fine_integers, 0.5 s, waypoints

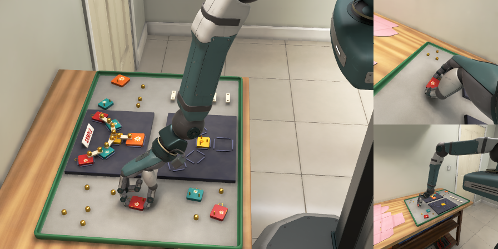R 594 287 23, 2 39 -92, 100 -3 1, 21, tips 17 22 125, 15 71 126, 6 44 69. Base. Camera 392 1045 945, 8 -75 -66, -100 -10 -1
59425,28703,2281,-20375,-19769,-4240,2054,1702,2178,12452,1477,7101,12560,604,4364,6896,0,0,0

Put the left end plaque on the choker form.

59294,28978,2133,-16561,-26616,-94,639,1495,2625,12394,1526,6614,12522,598,4360,6887,-1,0,0
